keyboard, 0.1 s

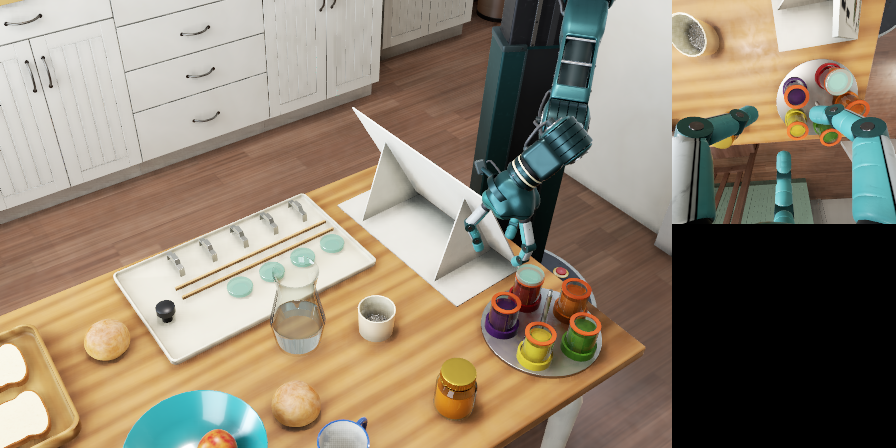R 306 920 1020, 0 100 0, 100 0 -3, 65, tips 0 -41 152, 35 20 152, -36 21 152. Base. Camera 1155, 0 65 76, 100 0 0

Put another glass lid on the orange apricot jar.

> x1 B 17 0 -3.0
